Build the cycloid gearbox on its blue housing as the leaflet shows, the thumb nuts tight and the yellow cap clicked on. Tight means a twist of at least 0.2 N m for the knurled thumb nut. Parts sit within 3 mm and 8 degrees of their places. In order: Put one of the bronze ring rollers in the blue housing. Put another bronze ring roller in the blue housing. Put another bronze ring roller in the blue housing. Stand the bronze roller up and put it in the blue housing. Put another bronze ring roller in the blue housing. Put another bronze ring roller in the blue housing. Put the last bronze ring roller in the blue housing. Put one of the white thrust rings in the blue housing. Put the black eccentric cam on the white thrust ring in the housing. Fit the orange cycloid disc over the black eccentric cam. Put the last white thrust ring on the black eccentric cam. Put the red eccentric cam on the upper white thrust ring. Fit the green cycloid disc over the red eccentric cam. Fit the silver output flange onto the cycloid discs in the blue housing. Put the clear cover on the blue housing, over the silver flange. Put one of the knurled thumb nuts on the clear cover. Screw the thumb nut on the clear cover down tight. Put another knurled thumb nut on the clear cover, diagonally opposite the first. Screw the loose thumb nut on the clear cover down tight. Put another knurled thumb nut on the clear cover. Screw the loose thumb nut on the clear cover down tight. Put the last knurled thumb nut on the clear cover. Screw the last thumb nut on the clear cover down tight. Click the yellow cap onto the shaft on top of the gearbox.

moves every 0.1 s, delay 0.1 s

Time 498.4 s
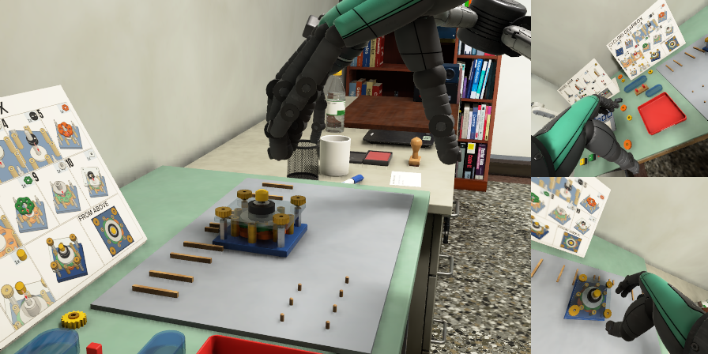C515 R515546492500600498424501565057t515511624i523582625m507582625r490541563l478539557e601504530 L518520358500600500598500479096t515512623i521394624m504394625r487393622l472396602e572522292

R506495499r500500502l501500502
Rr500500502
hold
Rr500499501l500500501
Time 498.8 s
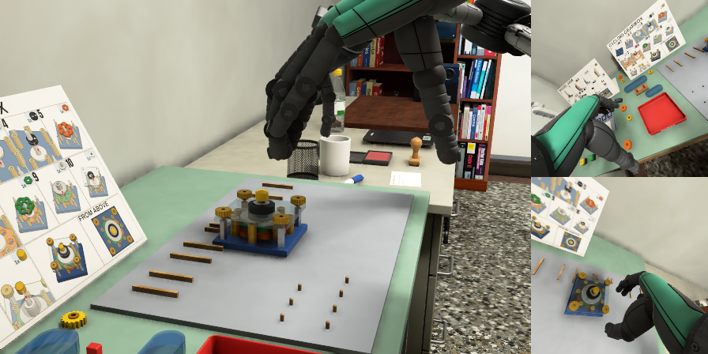C515 R517544492500600498424501565060t515509624i523584626m507584625r490541565l479539559e603503530 L518520358500600500598500479096t515512623i521394624m504394625r487393622l472396602e572522292

hold
hold
hold
hold
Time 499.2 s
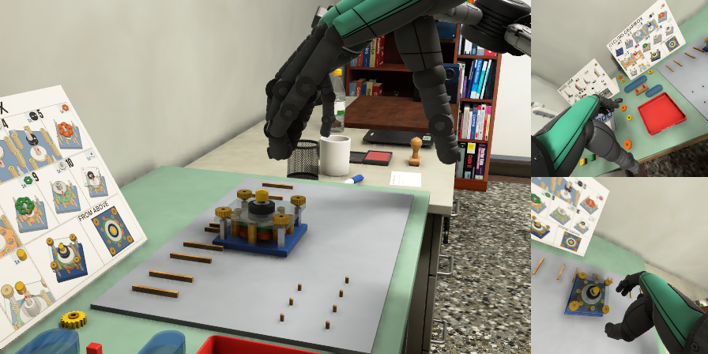C515 R517544492500600498424502565060t515509624i523584626m507584625r490540566l479539559e603503530 L518520358500600500598500479096t515512623i521394624m504394625r487393622l472396602e572522292

hold
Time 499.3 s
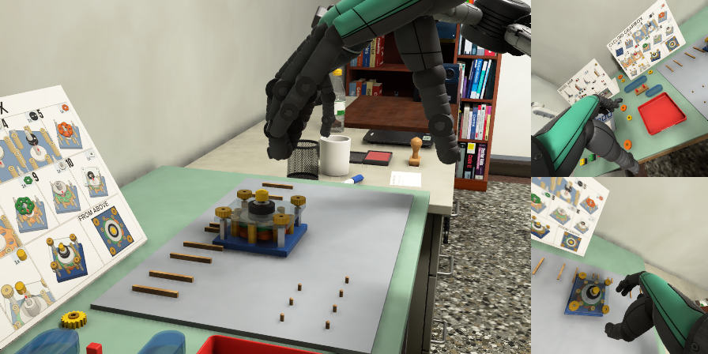C515 R517544492500600498424502565060t515509624i523584626m507584625r490540566l479539559e603503530 L518520358500600500598500479096t515512623i521394624m504394625r487393622l472396602e572522292

hold
hold
hold
hold
hold
hold
R500499500
done
